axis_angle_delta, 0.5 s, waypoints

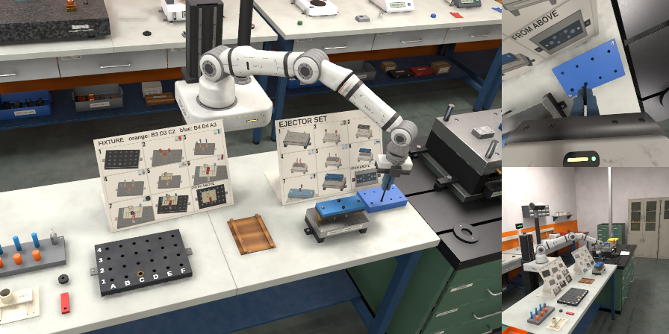R 655 436 98, 0 0 -100, 35 94 0, 4. Base. Camera 1633 -515 1150, -71 31 -63, 34 94 8

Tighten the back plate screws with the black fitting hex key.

position: -0.1 0.0 -1.5; gripper: 0.0
base: 0.0 0.0 0.0
